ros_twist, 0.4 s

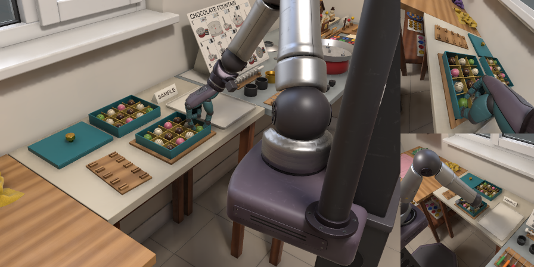R 423 -221 794, -4 -3 -100, 80 60 -5, 10, tips 15 29 125, 15 63 126, 6 44 67, -10 41 60, -21 41 54. Camera -114 718 1430, 42 -74 -52, -86 -50 2

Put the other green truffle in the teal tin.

twist: {linear: {x: -0.001, y: -0.001, z: -0.002}, angular: {x: 0.00, y: 0.00, z: 0.00}}
gripper: {position: 0.007}
thumb: {thumb_x: -0.002, thumb_y: -0.015, thumb_z: 0.004}
index: {index_x: -0.002, index_y: 0.016, index_z: 0.004}
middle: {middle_x: 0.000, middle_y: 0.000, middle_z: 0.000}
ring: {ring_x: 0.000, ring_y: 0.000, ring_z: 0.000}
little: {little_x: 0.000, little_y: 0.000, little_z: 0.000}
